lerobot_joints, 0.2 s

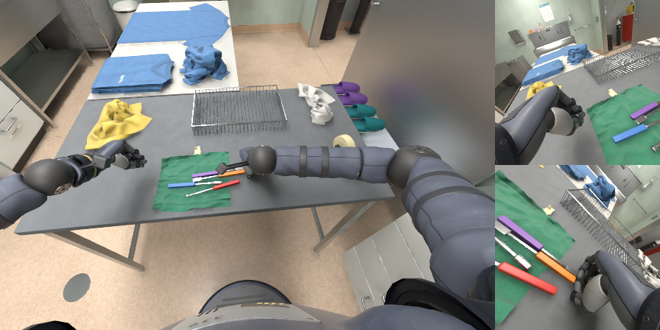R joints 60 29 -90 102 25 -70 77, 524 -47 838, 0 0 -100, 99 14 0, 0, tips 18 37 106, 19 58 108, 6 43 74, -10 40 66, -22 39 60. L joints 26 72 -46 117 42 -33 59, 520 271 938, 19 -37 -91, -98 0 -20, 0, tips 14 -43 123, 22 -52 126, 4 -50 125, -13 -51 122, -27 -53 109. Torso joints 736. Base. Head -6 54. Camera 123 -7 1438, 58 -6 -81, -10 -99 0
{"right_j1.pos": 60.1, "right_j2.pos": 29.0, "right_j3.pos": -90.2, "right_j4.pos": 102.4, "right_j5.pos": 24.6, "right_j6.pos": -69.9, "right_j7.pos": 76.6, "right_grip.pos": 0, "right_thumb_x.pos": 17.6, "right_thumb_y.pos": 37.0, "right_thumb_z.pos": 106.1, "right_index_x.pos": 18.6, "right_index_y.pos": 57.5, "right_index_z.pos": 107.7, "right_middle_x.pos": 5.8, "right_middle_y.pos": 43.1, "right_middle_z.pos": 74.0, "right_ring_x.pos": -9.6, "right_ring_y.pos": 40.1, "right_ring_z.pos": 66.0, "right_little_x.pos": -21.6, "right_little_y.pos": 39.0, "right_little_z.pos": 59.6, "left_j1.pos": 26.3, "left_j2.pos": 72.5, "left_j3.pos": -45.5, "left_j4.pos": 116.8, "left_j5.pos": 42.2, "left_j6.pos": -32.6, "left_j7.pos": 59.5, "left_grip.pos": 0, "left_thumb_x.pos": 14.3, "left_thumb_y.pos": -43.1, "left_thumb_z.pos": 123.0, "left_index_x.pos": 22.0, "left_index_y.pos": -51.8, "left_index_z.pos": 125.8, "left_middle_x.pos": 3.7, "left_middle_y.pos": -49.5, "left_middle_z.pos": 124.8, "left_ring_x.pos": -12.5, "left_ring_y.pos": -50.6, "left_ring_z.pos": 121.6, "left_little_x.pos": -27.4, "left_little_y.pos": -52.6, "left_little_z.pos": 109.2, "t1.pos": 736.1, "forward.pos": 0.0, "left.pos": 0.0, "turn_left.pos": 0.0, "pan.pos": -5.8, "tilt.pos": 54.3}

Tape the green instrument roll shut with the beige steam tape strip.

{"right_j1.pos": 59.9, "right_j2.pos": 27.9, "right_j3.pos": -90.1, "right_j4.pos": 102.1, "right_j5.pos": 24.3, "right_j6.pos": -70.7, "right_j7.pos": 76.9, "right_grip.pos": 0, "right_thumb_x.pos": 17.7, "right_thumb_y.pos": 37.1, "right_thumb_z.pos": 106.4, "right_index_x.pos": 18.5, "right_index_y.pos": 56.8, "right_index_z.pos": 107.7, "right_middle_x.pos": 6.2, "right_middle_y.pos": 43.2, "right_middle_z.pos": 73.5, "right_ring_x.pos": -9.7, "right_ring_y.pos": 40.2, "right_ring_z.pos": 65.8, "right_little_x.pos": -21.1, "right_little_y.pos": 39.0, "right_little_z.pos": 59.1, "left_j1.pos": 26.3, "left_j2.pos": 72.5, "left_j3.pos": -45.5, "left_j4.pos": 116.8, "left_j5.pos": 42.2, "left_j6.pos": -32.5, "left_j7.pos": 59.5, "left_grip.pos": 0, "left_thumb_x.pos": 15.1, "left_thumb_y.pos": -44.9, "left_thumb_z.pos": 122.6, "left_index_x.pos": 21.1, "left_index_y.pos": -48.5, "left_index_z.pos": 125.0, "left_middle_x.pos": 3.8, "left_middle_y.pos": -49.4, "left_middle_z.pos": 125.3, "left_ring_x.pos": -12.5, "left_ring_y.pos": -50.7, "left_ring_z.pos": 121.6, "left_little_x.pos": -27.4, "left_little_y.pos": -52.7, "left_little_z.pos": 109.2, "t1.pos": 736.1, "forward.pos": 0.0, "left.pos": 0.0, "turn_left.pos": 0.0, "pan.pos": -6.0, "tilt.pos": 54.3}
